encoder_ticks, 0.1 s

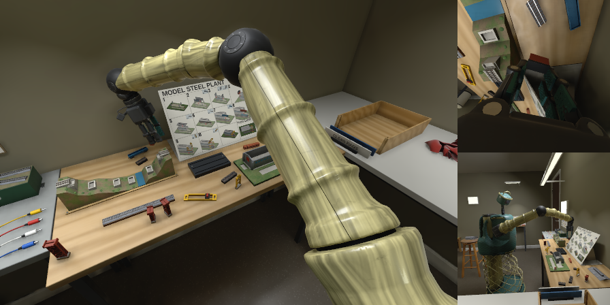R joints 116 5 49 63 124 88 -27, 892 -23 117, -11 -29 -95, 94 -35 0, 34. Torso joints 532. Base. Head -22 38. Camera 131 -33 573, 73 -30 -61, -38 -93 0
3364,2109,2603,2768,3457,3047,1740,34,532,0,0,2048,1797,2476

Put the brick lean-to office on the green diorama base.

3367,2107,2599,2768,3464,3047,1746,27,531,0,0,2048,1797,2476
